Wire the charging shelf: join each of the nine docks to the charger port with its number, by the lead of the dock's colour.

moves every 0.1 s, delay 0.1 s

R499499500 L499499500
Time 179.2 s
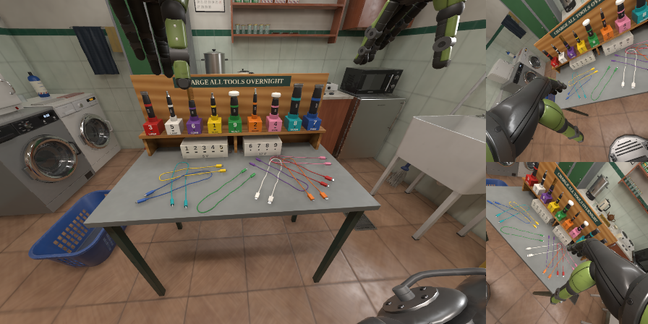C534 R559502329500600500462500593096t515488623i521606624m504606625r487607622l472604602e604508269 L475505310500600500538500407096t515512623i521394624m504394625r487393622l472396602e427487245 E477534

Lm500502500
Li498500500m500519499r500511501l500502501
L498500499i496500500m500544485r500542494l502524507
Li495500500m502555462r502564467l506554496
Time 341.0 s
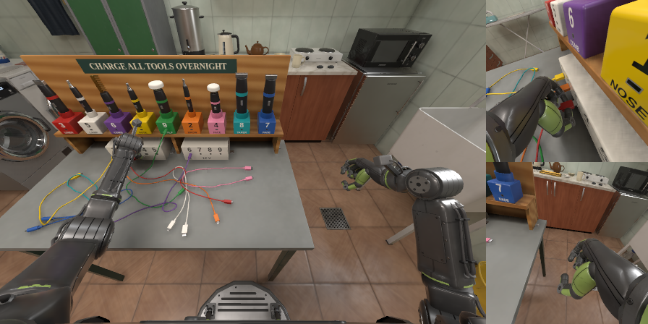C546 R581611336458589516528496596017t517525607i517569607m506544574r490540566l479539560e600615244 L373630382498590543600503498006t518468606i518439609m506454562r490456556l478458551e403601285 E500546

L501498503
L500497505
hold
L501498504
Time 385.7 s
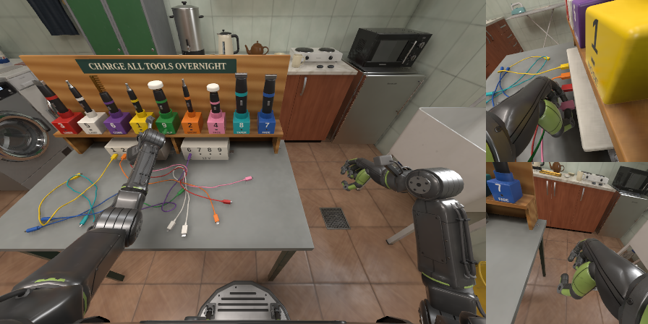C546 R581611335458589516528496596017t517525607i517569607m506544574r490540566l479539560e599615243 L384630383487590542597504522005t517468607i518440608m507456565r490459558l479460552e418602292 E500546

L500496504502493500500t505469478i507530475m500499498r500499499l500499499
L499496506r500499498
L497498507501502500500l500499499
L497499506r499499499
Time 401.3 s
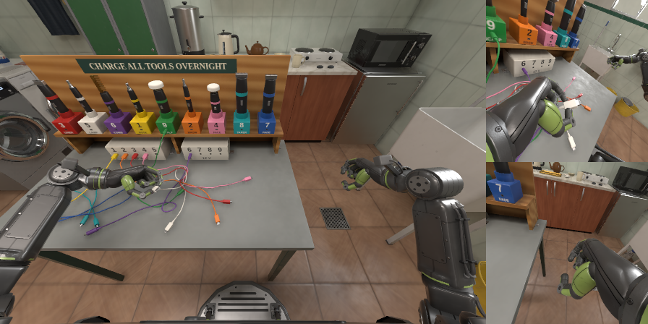C546 R582611336458589516528496596017t517525607i517569607m506544574r490540566l479539560e600615244 L426606326580550466460503409006t518468607i518440609m506455563r490458556l478458551e377598246 E500546

L465492527499482495500
L464493528499482496500
L464494528499481497500t501489494i503513492r500499500
L466495526500481498500t501490495i503513493r500499499
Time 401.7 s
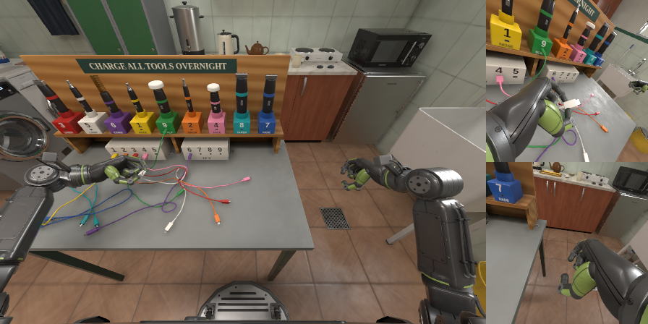C546 R582611336458589516528496596017t517525607i517569607m506544574r490540566l479539560e600615244 L410603339590543490487503401006t518468607i518440609m506455563r490458556l478458551e376597247 E500546

L472495520500481500500t501488493i503514491
L480497514500481502500t501486492i502516490
L487498508500481504500t501483490i502518488
L493499503499481506500t500487493i502514491m500500499l500500499e491489476
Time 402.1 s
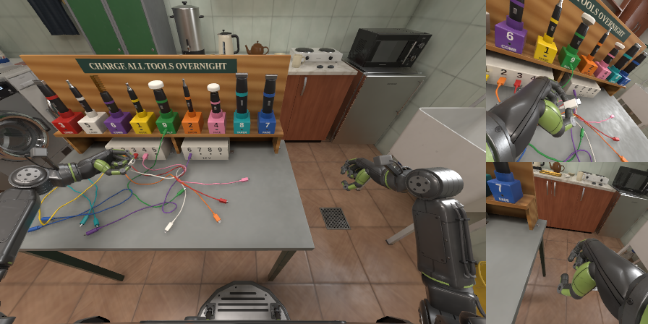C546 R582611336458589516528496596017t517525607i517569607m506544574r490540566l479539560e600615244 L400602347588545515516503401006t519468607i519440609m506455563r490457556l478458551e375596242 E500546

L497500500498482508500t500490495i502512493e488482475
L498500499498483508500
L499500500498482507500l501500500
L500500500497482507500
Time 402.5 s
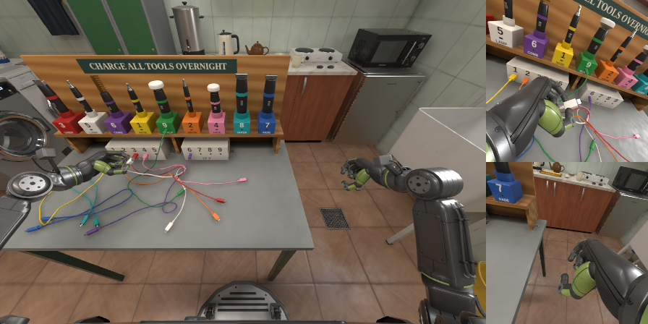C546 R582611336458589516528496596017t517525607i517569607m506544574r490540566l479539560e600615244 L398603348575555536542503409006t519468607i519440609m506455562r490457555l478458550e369587233 E500546

L501500500496483507500e493483494
L500500500496483507500
L499500501496483506500
L498500501495482506500
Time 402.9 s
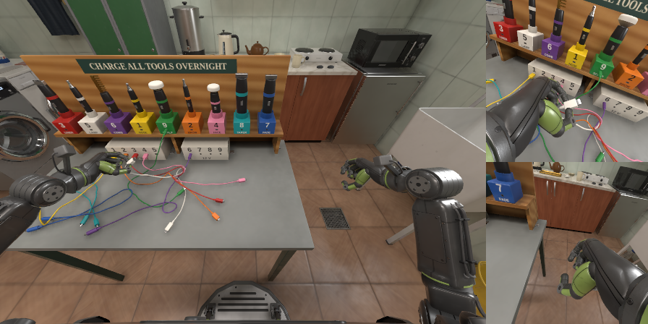C546 R582611336458589516528496596017t517525607i517569607m506544574r490540566l479539560e600615244 L398604349558564550563504422006t519468607i519440609m506455562r490457555l478458550e369585231 E500546

L498500501495482506500m500500501
L499500502494482506500t500489494i501513493
L500501502494482506500i501512493
L499500502494482505500t501489494i502513493
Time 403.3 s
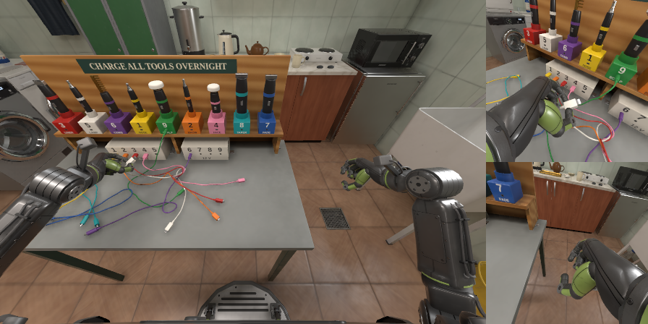C546 R582611336458589516528496596017t517525607i517569607m506544574r490540566l479539560e600615244 L396604350537573557581504442006t519468607i518440609m506455563r490457555l478458550e372592238 E500546

L499501502493482504500i503512493
L499501502492483504500t501488493i502514491
L499500502492483504500t500490495i500512493
L499501502492483503500
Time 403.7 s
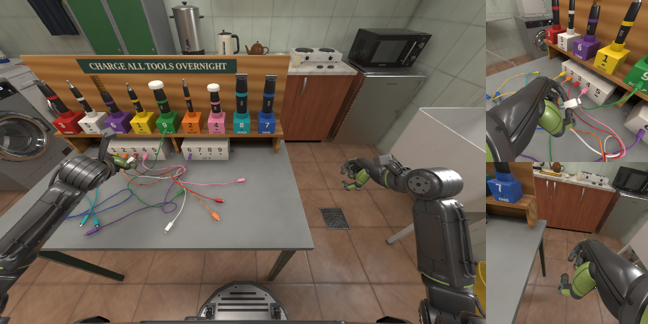C546 R582611336458589516528496596017t517525607i517569607m506544574r490540566l479539560e600615244 L395605351517581556594504465006t520468607i518440609m506455563r490457555l478458550e377596251 E500546

L500501502492483503500
L499503503492483502500
L498511508492483501500
L499520513493484501500e520506528
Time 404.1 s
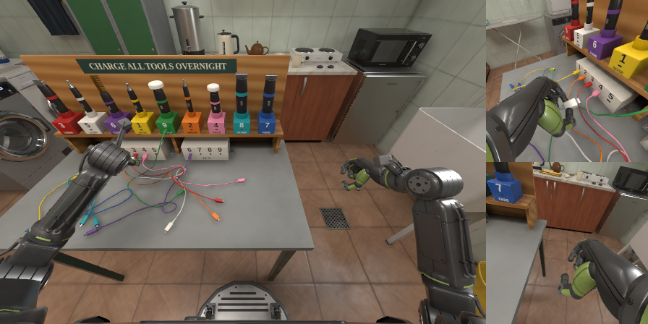C546 R581611336458589516528496596017t517525607i517569607m506544574r490540566l479539560e600615244 L393608353501587549599504491006t520468607i518440609m506455563r490457555l478458550e385600266 E500546

L500530519496490501500e518507519
L500536523e516509512
L500535525t500489494e515508510
L500530526t500486492i503515491
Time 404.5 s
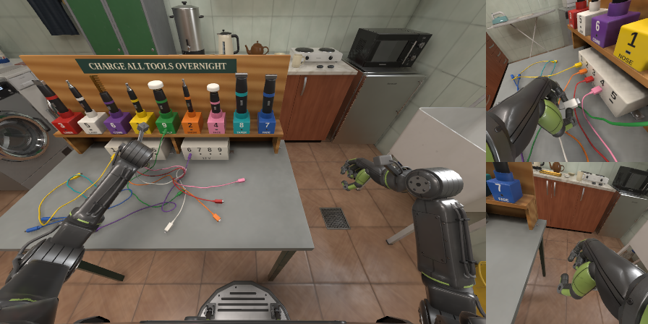C546 R581611336458589516528496596017t517525607i517569607m506544574r490540566l479539560e600615244 L393623363496589545600504500006t520468607i518440609m506455563r490457555l478458550e393603273 E500546

L500522522t500484491i503517490
L501515517t500482489i504519488
L500508508t501480488i504520486
L500502502t501479488i504521486
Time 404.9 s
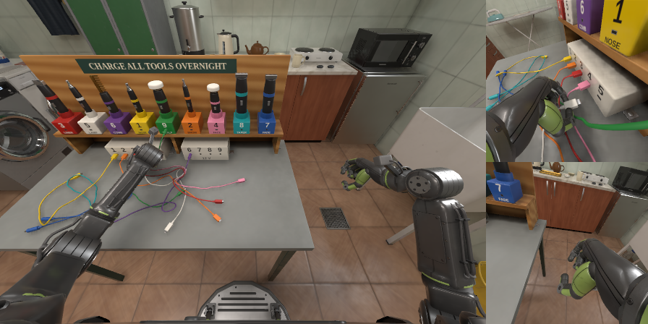C546 R581611335458589516528496596017t517525607i517569607m506544574r490540566l479539560e599615243 L393631370496589545600504499006t519468607i518440609m506455563r490457555l478458550e397604276 E500546

L499499499500500500500t500483491i504518489m500500499
L500498499t499488494i503514493r500499499
Li503513493r500499500
hold
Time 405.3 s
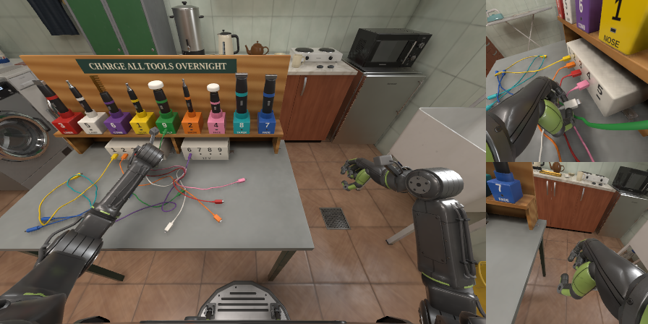C546 R581611335458589516528496596017t517525607i517569607m506544574r490540566l479539560e599615243 L394631370496589545600504499006t519468607i521440609m506455562r490456555l478458550e398604277 E500546

hold
hold
L499498499
hold
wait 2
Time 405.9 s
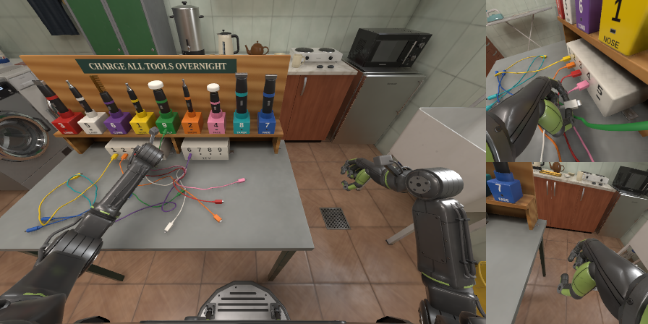C546 R581611335458589516528496596017t517525607i517569607m506544574r490540566l479539560e599615243 L393630370496589545600504499006t518468607i521440609m506455562r490456555l478458550e397604277 E500546

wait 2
L501499505501498500500
L503499510502495499500
L505499514502493499500
L505498515502493500500
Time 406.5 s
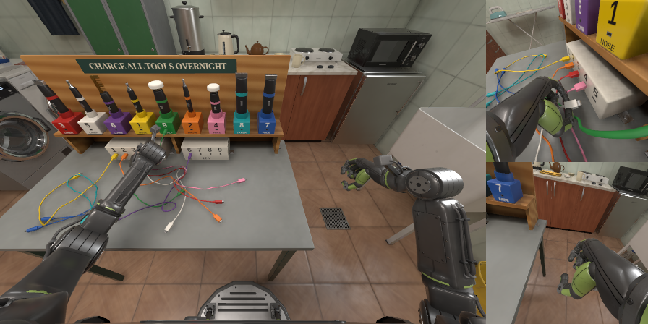C546 R581611336458589516528496596017t517525607i517569607m506544574r490540566l479539560e600615244 L394630375495588546600503506006t518468607i521440609m506455562r490456555l478458550e402604281 E500546

L504498513502494500500
L503499510502495500500
L501498507
L500499504
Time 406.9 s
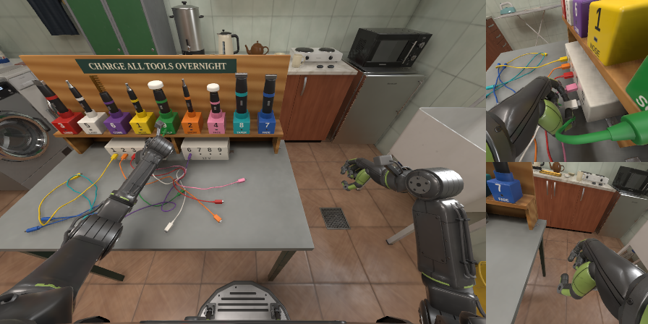C546 R581611335458589516528496596017t517525607i517569607m506544574r490540566l479539560e599615243 L396630379491587548599503513006t518468607i521440609m506455562r490456555l478458550e407603286 E500546

L500497503
hold
L500500501t501486493i500515491m500500501
L499502501t502484491i501517489
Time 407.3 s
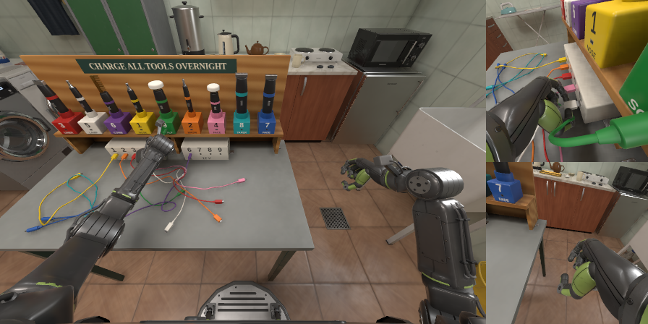C546 R581611335458589516528496596017t517525607i517569607m506544574r490540566l479539560e599615243 L396630381491587548599503513006t517468607i520440609m506455562r490456555l478458550e407602287 E500546

L499501501t503482489i502519487
L500499501t503479488i504522485
Lt503477486i505523483
Lt503476485i505524482
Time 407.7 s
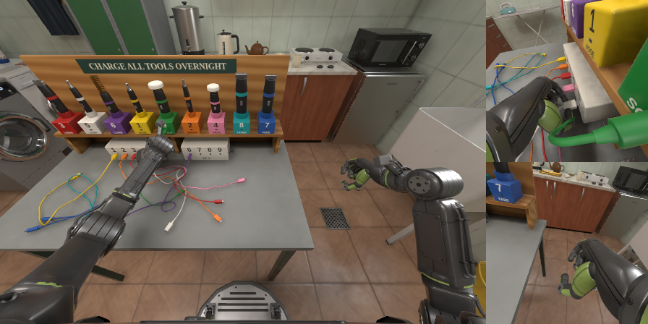C546 R581611336458589516528496596017t517525607i517569607m506544574r490540566l479539560e599615244 L395630381491587548599503513006t517468607i519440610m506455563r490456555l478458550e408602287 E500546

Li505524482
hold
hold
L500499501500504499500
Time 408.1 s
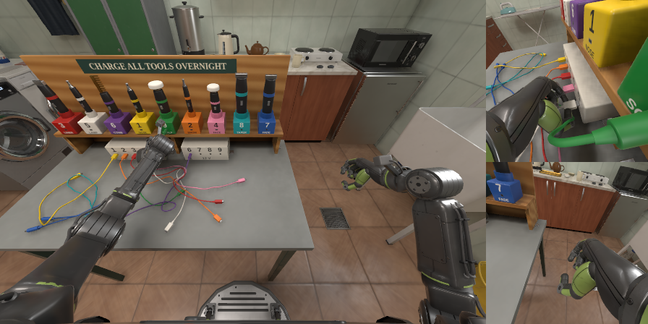C546 R581611336458589516528496596017t517525607i517569607m506544574r490540566l479539560e599615244 L395630381491587548599503513006t516468607i518440610m506455563r490456555l478458550e408602287 E500546

L499498502500507500500
L499498503500505500500
hold
hold
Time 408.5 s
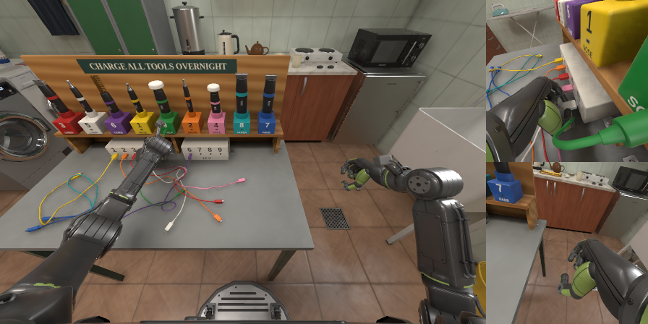C546 R581611336458589516528496596017t517525607i517569607m506544574r490540566l479539560e600615244 L395630382494587548600503507006t516468607i518440610m506455563r490456555l478458550e406602287 E500546

L500499496
L500499490
L500500487e491503490
L500499488t503480488i504521486m500500499
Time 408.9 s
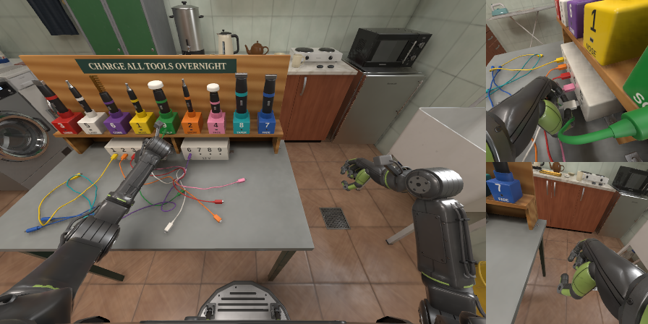C546 R581611335458589516528496596017t517525607i517569607m506544574r490540566l479539560e599615243 L395630378494587549600503506006t517468607i518440610m506455563r490456555l478458550e404603283 E500546

Lt503484491i504517489m500499498r500500499
Lt502488494i502514492
hold
Lm500501501
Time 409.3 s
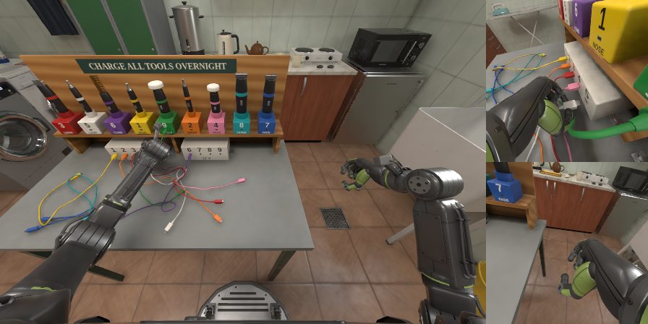C546 R581611335458589516528496596017t517525607i517569607m506544574r490540566l479539560e599615243 L395630377494587548600503507006t517468607i518440610m506454561r490456555l478458550e403604282 E500546

L500499499
hold
L500499499501500500500
L499498504502500500500
L499497509503500500500
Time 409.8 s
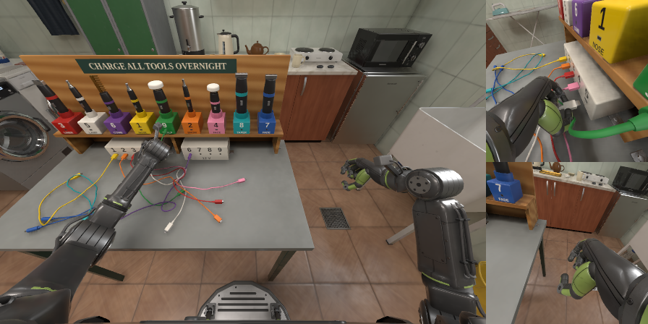C546 R581611335458589516528496596017t517525607i517569607m506544574r490540566l479539560e599615243 L395630377494587549600503506006t517468607i518440610m506455562r490456555l478458550e403604283 E500546

L500497509
L501498506
L501497502
L501496500
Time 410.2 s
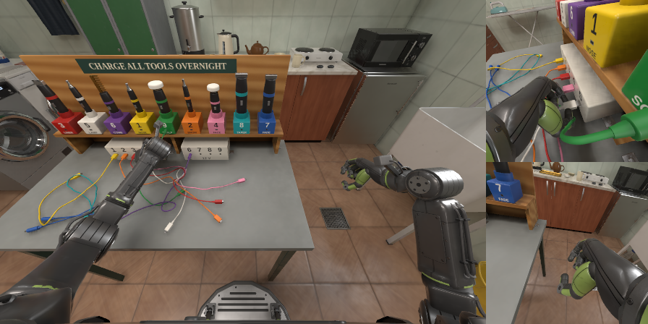C546 R581611335458589516528496596017t517525607i517569607m506544574r490540566l479539560e599615243 L396629381494586551600503507006t517468607i518440610m506455562r490456555l478458550e405603284 E500546

L500498500r500500501
L499501500
L498503500t502486492i504516490
L498503500t502488494i503514492
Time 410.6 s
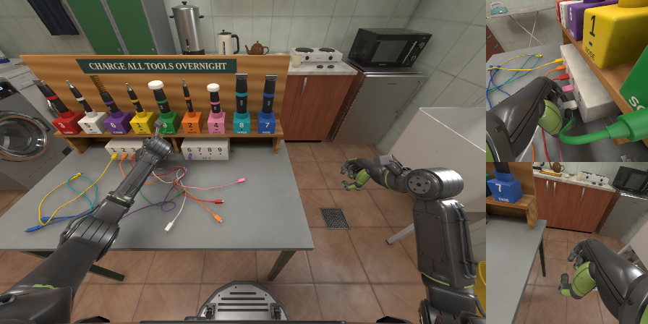C546 R581611335458589516528496596017t517525607i517569607m506544574r490540566l479539560e599615244 L395629381494586551600503506006t517468607i518440610m506455562r490457556l478458550e405603285 E500546

L498503500
L498503500t502486492i504516490
L499500500t502483491i503518489
L500498500500499500500t502481489i504520487
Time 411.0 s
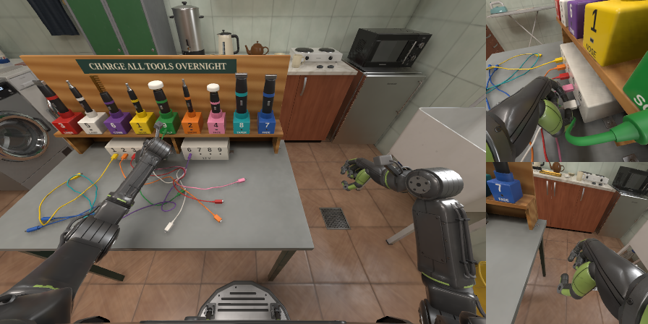C546 R581611336458589516528496596017t517525607i517569607m506544574r490540566l479539560e599615244 L395630381494586551600503506006t517468607i518440610m506455562r490457556l478458550e405603285 E500546

L501497501t503479487i505522485
L501497502500498500500t503477486i506523483
Lt504476485i506524482
Lt504476485
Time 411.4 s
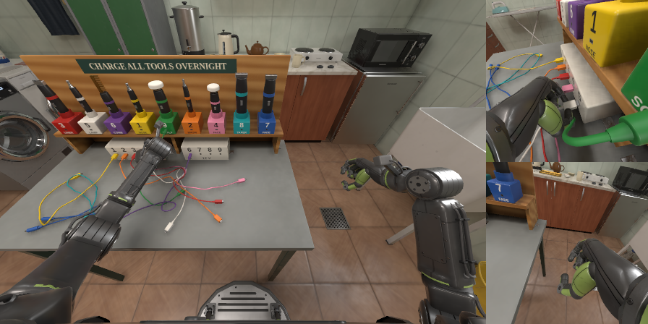C546 R581611336458589516528496596017t517525607i517569607m506544574r490540566l479539560e599615244 L395630381493586551600503509006t517468607i518440610m506455562r490457556l478458550e406603286 E500546

hold
hold
hold
L501498503501502500500
L501498504501504500500
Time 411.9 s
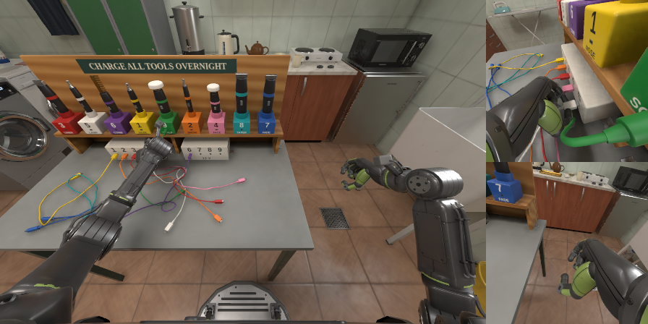C546 R581611336458589516528496596017t517525607i517569607m506544574r490540566l479539560e599615244 L395630382493586551600503508006t517468607i518440610m506455562r490457556l478458550e406603285 E500546

hold
L500499502
hold
hold
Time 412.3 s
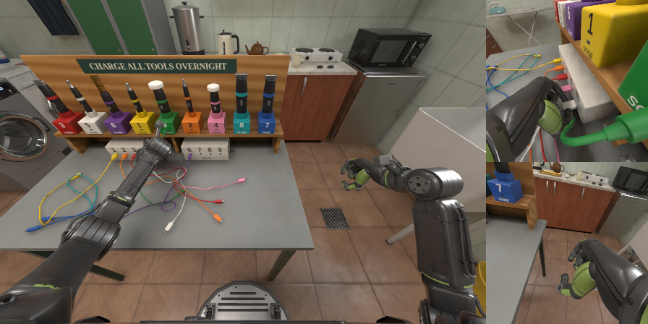C546 R581611336458589516528496596017t517525607i517569607m506544574r490540566l479539560e599615244 L395630382495585552600503506006t517468607i518440610m506455562r490457556l478458550e405603285 E500546

L501499502500499500500t504473482i506527479l500500501
L502499503500497500500t505469477i508530474
L502498504500494500500t506468476i508531473
L503498505500494500500
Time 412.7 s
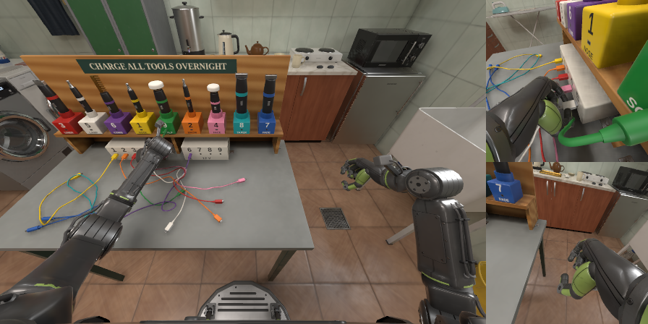C546 R581611336458589516528496596017t517525607i517569607m506544574r490540566l479539560e600615244 L395630383492586551599503511005t516467606i518439610m506455562r490457556l478458551e407602287 E500546

L501498505500499500500i508532472
L500499506500503500500
L499500506501500500500
L500502505501495500500t507472479
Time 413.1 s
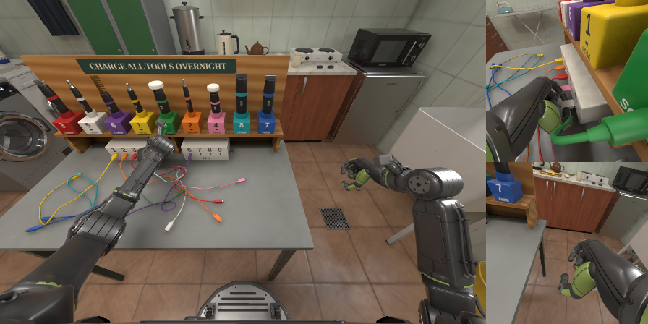C546 R581611336458589516528496596017t517525607i517569607m506544574r490540566l479539560e599615244 L396630384491585551599503512004t514464605i518437610m506455562r490457556l478458551e408602288 E500546

L501501505500492499500
L501498504500492499500
L500498504500498500500
L498498504500504500500
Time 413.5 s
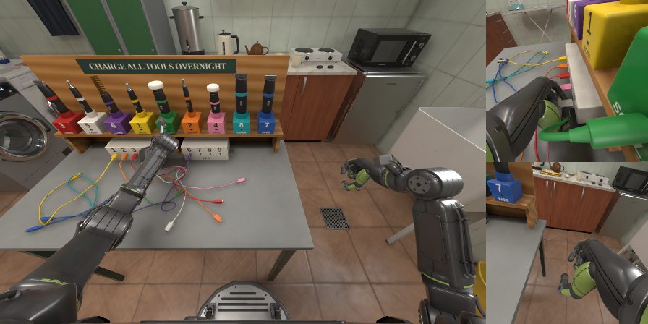C546 R581611336458589516528496596017t517525607i517569607m506544574r490540566l479539560e599615244 L396630384487586550598503520003t514463605i517436610m506455562r490456556l478458551e411601291 E500546

L498498503501504500500
L498499503501502500500
hold
L499498504
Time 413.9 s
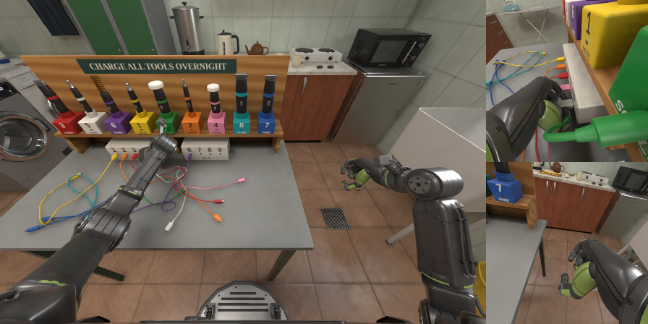C546 R581611336458589516528496596017t517525607i517569607m506544574r490540566l479539560e599615244 L396630384489585551599503516003t514463605i517436610m506455562r490456556l478458551e410602290 E500546

L499498503
L499498502
L499499501
hold
L500498500
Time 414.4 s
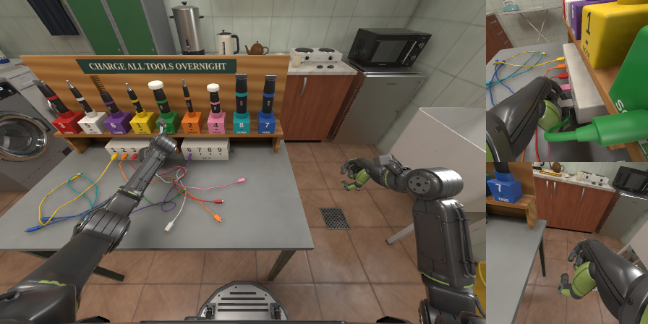C546 R581611336458589516528496596017t517525607i517569607m506544574r490540566l479539560e599615244 L396630384489585551599503516003t514463605i517436610m506455562r490457556l478458551e410602289 E500546

hold
hold
hold
Lt507476484i508532475m500500501r500501500l501501500
Lt505488493i504520487m500501505r500501502l500501501
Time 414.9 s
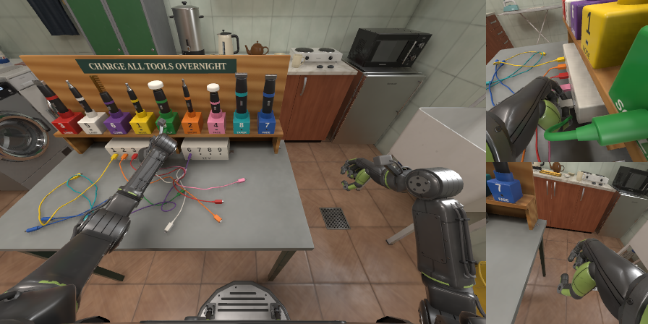C546 R581611336458589516528496596017t517525607i517569607m506544574r490540566l479539560e599615244 L396630383489585551599503516003t514463605i517436610m506455562r490457556l478458551e410602289 E500546

Lt503504500i501502496m500499508r500501505l501503505
Lt502511503i499495498m500501510r500502506l501502505
Lt502511503i498493498m500501508r500501504
Lt502510502i499493500r500501503l500500502
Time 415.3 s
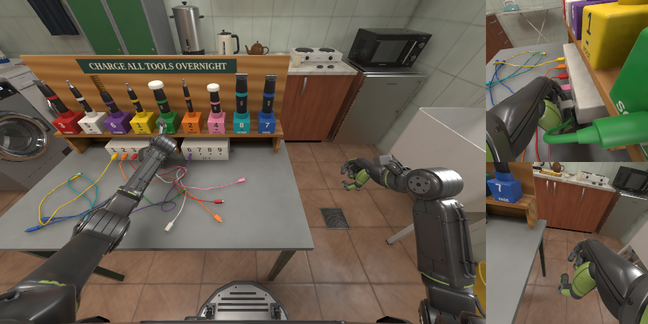C546 R581611335458589516528496596017t517525607i517569607m506544574r490540566l479539560e599615243 L396630384489585551599502516013t517473607i517434607m506456573r490459562l479461556e410602289 E500546

Lt501503499r500500502l500500502
L499499499t500499498r500500502
Lt499498499r500500502l500500502
hold
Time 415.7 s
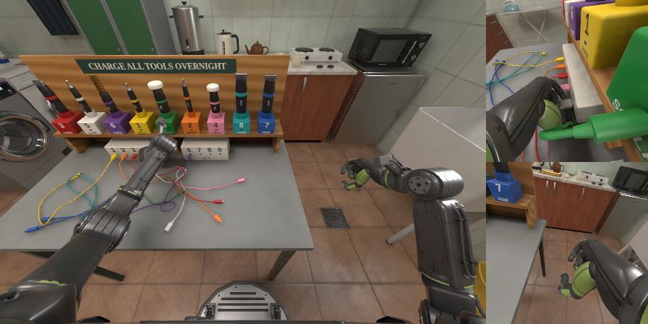C546 R581611335458589516528496596017t517525607i517569607m506544574r490540566l479539560e599615243 L396630384489585551599503516016t517475606i517431607m506457575r490459564l478461558e410602289 E500546

hold
Lr500501501l501500501
L498500496i499499501
L497501489e491502493
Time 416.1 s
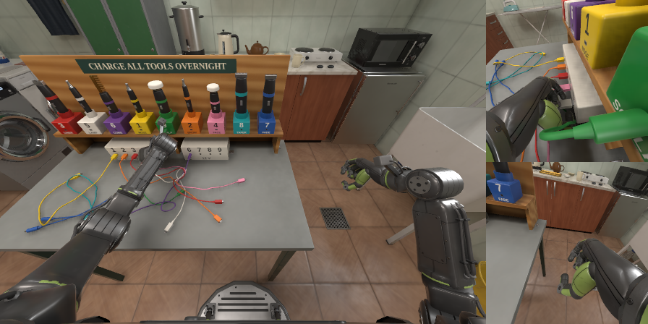C546 R581611335458589516528496596017t517525607i517569607m506544574r490540566l479539560e599615243 L396630383489585551599503516016t517475606i517431607m506457575r490460566l479461559e410602289 E500546

L496502485
L496502487i499500500
L498501491i500501500
hold
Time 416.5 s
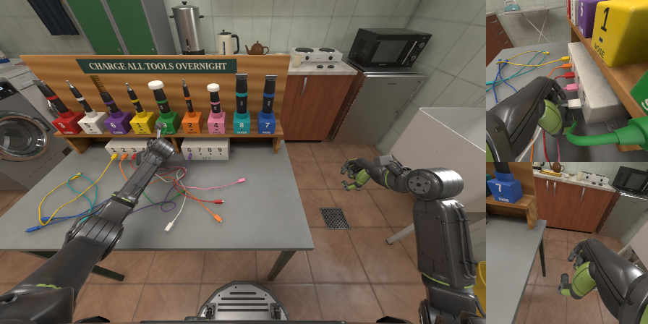C546 R581611335458589516528496596017t517525607i517569607m506544574r490540566l479539560e600615243 L395631378489585551599503516016t517475606i517430608m506457575r490460566l479461559e406604285 E500546

hold
Lt501494500i501506500
Lt501492500i501504499m500500499
Lt501488496i502512495m500500497r500500498l500500498
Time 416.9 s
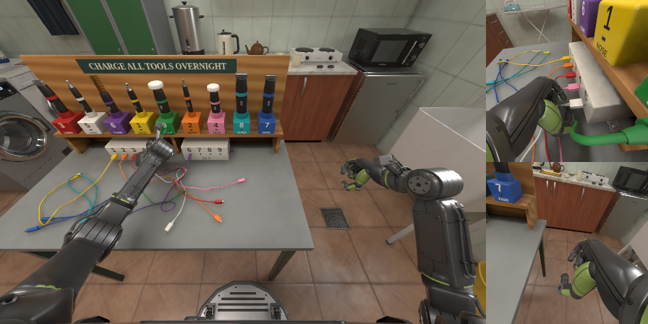C546 R581611335458589516528496596017t517525607i517569607m506544574r490540566l479539560e599615243 L395631378489585551599503516010t517471606i518435608m506457574r490460566l479461560e406604284 E500546

Lt500494500i500505500m500499500r499500500l500501500
Lt500497501i500504501m500500501r500500501l500500501
Lt500502500i500503500m500500501r500500501l500500501
Lt502489493i503516491m500500498r500499498l500499498
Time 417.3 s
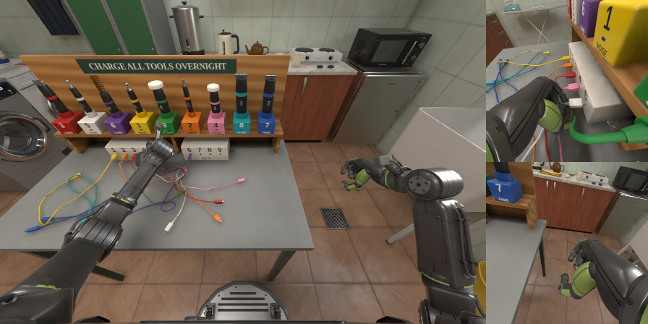C546 R581611335458589516528496596017t517525607i517569607m506544574r490540566l479539560e599615243 L395631378489585551599503516002t517465606i518440608m506457574r490460566l479461560e406604284 E500546

Lt504477484i506524482m500500497r500500497
Lt504474482i505524482m500500497r500500497l501500497
L499499501t504475483i504523484m500500497r500500497l501499498
L499499502t503478486i504521487m500500497r500500497l501499498
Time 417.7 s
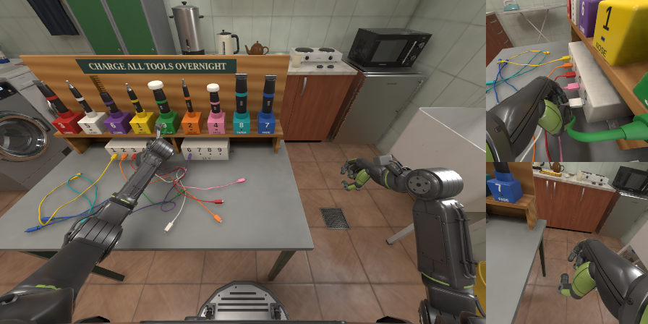C546 R581611335458589516528496596017t517525607i517569607m506544574r490540566l479539560e599615244 L395631378490585551599502516000t517465606i519443607m506457570r490460563l479460556e406604285 E500546

L499498503t503480488i504519489m500500497r500500497l500500498
L499497504t503484490i504516491m500500497r500500497l500500498
Lt502487492i502513493m500500497l500500498
Lt502491494i502510495m500500497r500499497l500499498
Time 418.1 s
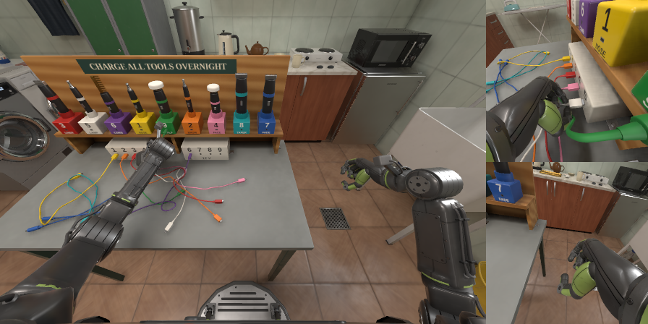C546 R581611336458589516528496596017t517525607i517569607m506544574r490540566l479539560e599615244 L395630379490585551599502516000t517465607i519443608m506456566r490460559l479460554e406604286 E500546

Lt502493496i501508497m500500497l500499498
Lt501494497i499506497l500499498
Lt502495498i500505499m500499499r500499499
Lt502496498i501504499m500499501
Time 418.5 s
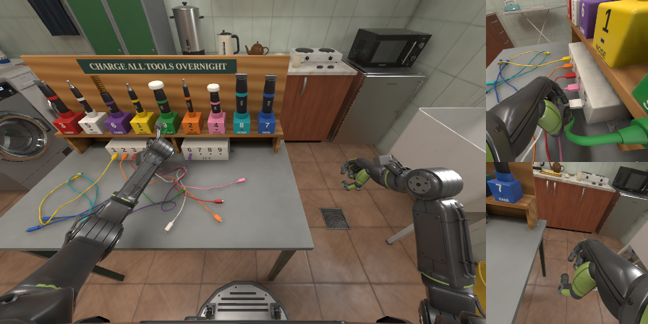C546 R581611336458589516528496596017t517525607i517569607m506544574r490540566l479539560e599615244 L395630379489585551599503516001t516466607i519444608m506456564r490459557l478459552e406604286 E500546

L500499504t502497498i500503499m500500502r500499502l501501502
L500499505500499500500m500500504r500500503l501501503
L500498506t502497499m500500504r500500504l501501503
L500498507500499500500i501504499m500500504r500501503l500501503
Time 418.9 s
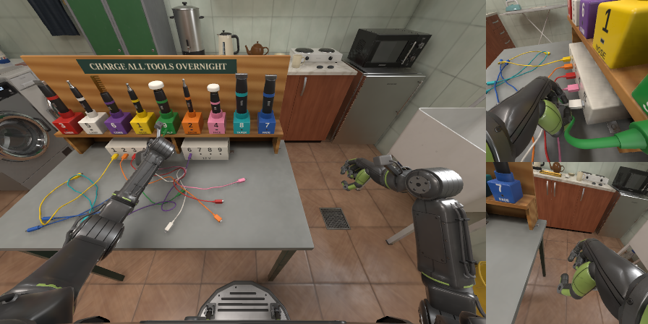C546 R581611336458589516528496596017t517525607i517569607m506544574r490540566l479539560e599615244 L395630379488586551598503518002t516466606i518442608m506456567r490458560l479460554e407603286 E500546

hold
L502498506501499500500t501497499
Li501506497
Lm500500499l500500499
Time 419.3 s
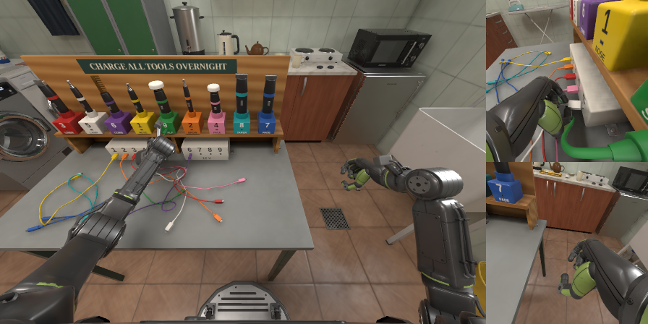C546 R582611336458589516528496596017t517525607i517569607m506544574r490540566l479539560e600615244 L394630380487585550598503520003t516466607i518440610m506456569r490459562l479460556e408603287 E500546

Lt501496498i501508496r499499499
Lt502494498i502509496m500500498r499499498l500499498
Lt502493497i502511495m500500497r500500497l501499498
Lt502492496i502512494m500500497r500499497l501499498
Lm500500497l500499498
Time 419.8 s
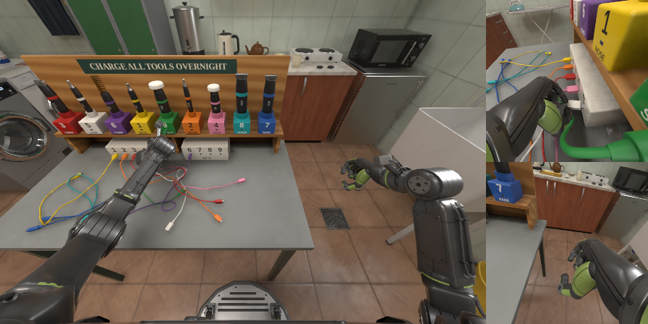C546 R581611336458589516528496596017t517525607i517569607m506544574r490540566l479539560e600615244 L394630380487585550598503520002t516465606i518440609m507456566r490459559l479459553e408603287 E500546

Lm500500497r500499498l500499498
Lm500499498r500499498
L504498505
L505498506
L506497507500500500500
